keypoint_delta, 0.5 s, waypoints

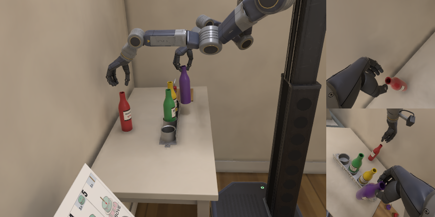R 78 418 1295, 0 100 0, -98 0 -18, 20, tips 15 31 123, 21 65 125, 3 65 125, -12 60 122, -28 62 109. L -223 424 1166, 0 100 0, 93 0 -36, 37, tips 15 -21 124, 22 -72 125, 4 -73 126, -12 -73 122, -28 -75 109. Base. Camera 675, -3 44 90, 100 7 0

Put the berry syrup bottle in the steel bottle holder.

R478500519485500489514500513t500519494i499488496m501493497r500500500l500500500 L500500500504500499496500502t500500500i500500500m500499500r500500500l500500500 B500500500
